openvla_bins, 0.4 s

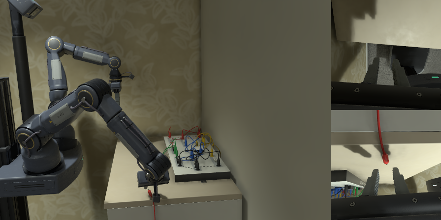R -58 292 1225, -15 49 86, -97 7 -21, 26. L -261 -36 1737, 5 98 20, 9 20 -98, 25. Base. Camera 1371, -3 -98 -20

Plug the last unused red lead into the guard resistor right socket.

127 149 132 128 125 128 60 128 128 128 128 128 128 57 128 128 128
